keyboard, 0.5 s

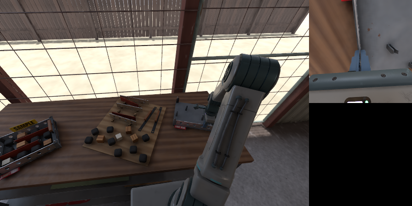R 322 654 501, 0 100 0, 21 0 98, 2. Base. Camera 1565, 0 68 74, 100 0 0

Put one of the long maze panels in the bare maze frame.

> a1 z11
